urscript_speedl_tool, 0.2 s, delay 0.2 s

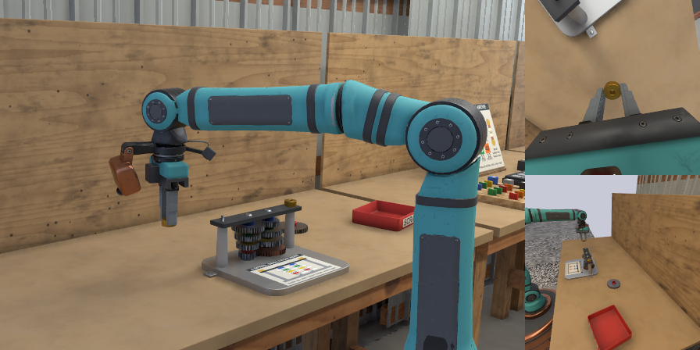R -183 371 1363, 1 100 1, 46 0 -89, 28. Camera 525, 1 20 98, 100 -3 0

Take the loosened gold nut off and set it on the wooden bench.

speedl(in_tool([-0.021, 0.028, 0.211, -0.03, 0.03, 1.94]), a=5)
rq_move(254)
